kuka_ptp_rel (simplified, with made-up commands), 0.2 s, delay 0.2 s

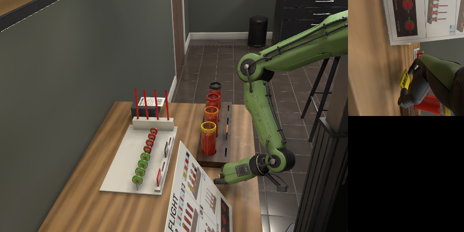R joints -50 45 105 -94 89, 8 -507 868, -67 -14 -73, 20 -98 0, 27, tips 16 18 107, 16 77 108, 6 45 65, -10 42 58. Torso joints 850. Base. Camera 784 -692 1644, -84 2 -55, 6 100 -6

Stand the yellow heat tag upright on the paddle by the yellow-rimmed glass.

PTP_REL {A1 0.40, A2 -0.06, A3 -0.03, A4 -0.34, A5 -3.92}
GRIP(12.3)
